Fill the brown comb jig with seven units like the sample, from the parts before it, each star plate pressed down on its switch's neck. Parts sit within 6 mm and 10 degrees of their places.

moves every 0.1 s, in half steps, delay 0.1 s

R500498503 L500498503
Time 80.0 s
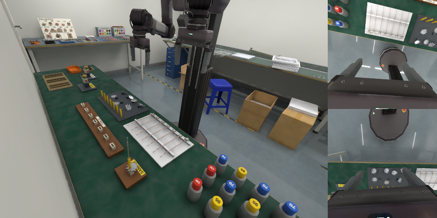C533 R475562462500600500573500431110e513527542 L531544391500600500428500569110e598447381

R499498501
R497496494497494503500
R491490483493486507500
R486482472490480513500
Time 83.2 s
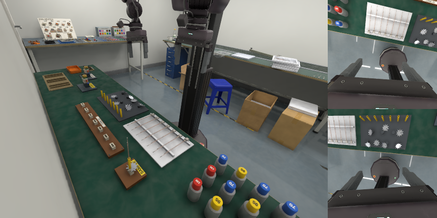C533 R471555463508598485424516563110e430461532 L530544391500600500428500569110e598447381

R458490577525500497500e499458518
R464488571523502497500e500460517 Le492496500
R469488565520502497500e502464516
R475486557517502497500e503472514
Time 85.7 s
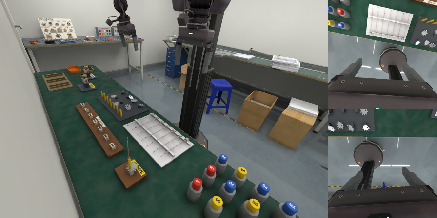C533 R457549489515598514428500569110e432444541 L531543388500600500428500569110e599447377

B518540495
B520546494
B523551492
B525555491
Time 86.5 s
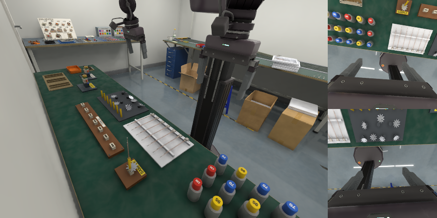C533 R475549447515598514431500573110e451444502 L544544342500600500431500573110e610447331

B526558491
B524556492
B523552492
B521547493
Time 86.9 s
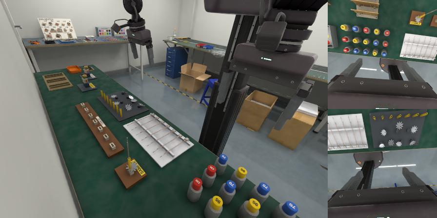C533 R485549422515598514433500574110e462444479 L551544316500600500433500574110e617447303

B518541494
B515534495
B512527496
B508519497
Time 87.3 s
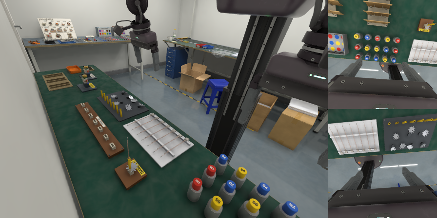C533 R491549406515598514435500576110e470444462 L555544298500600501434500576110e621447283

B504510498
hold
hold
hold
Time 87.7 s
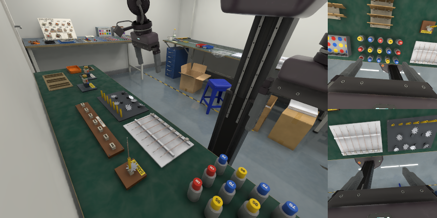C533 R492549403515598514435500576110e472444457 L556544295500600500435500576110e622447277

hold
hold
hold
hold
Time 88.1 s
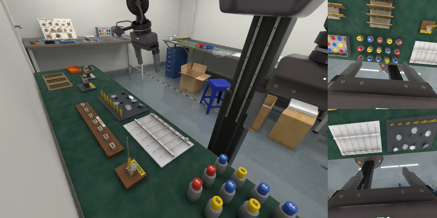C533 R491549403516598513435500576110e472444457 L555544295500600500435500576110e622447278

hold
hold
hold
R501502501 L501502501
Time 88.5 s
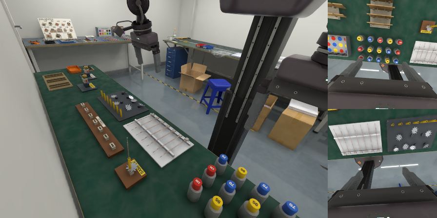C533 R492549403515598513435500576110e472444457 L556544295500600500435500576110e622447277

R501514501e499514496 L501514501e494514500
R503530500e499532496 L503530500e494532500
R503542500e497542494 L503542500e496544501
R501546501e499542493 L501546501e494544500
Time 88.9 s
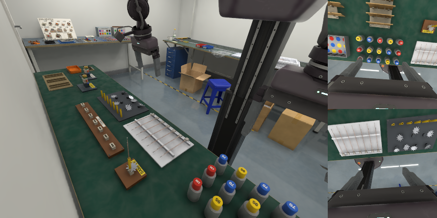C533 R492554403516598513435500576110e471447456 L556549295500600500435500576110e621450277

R501544501e499542496 L501544501e494544500
R501532501e500540500 L501532501e497540500
R501516501e500526500 L503518503e497526500
R501504501 L503504503
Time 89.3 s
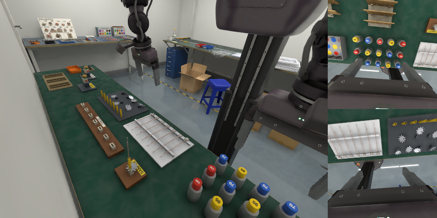C533 R491563403516598513435500576110e471457456 L555558295500600500435500576110e621460277

hold
hold
hold
R501502501500500500460
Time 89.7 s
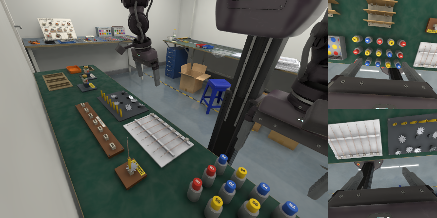C533 R492563403515598513435500576110e472458457 L556558295500600500435500576110e622461277

R503512500504500496460
R506526497508500491460
R507548493513500484460
R510568493518500479460e484550425
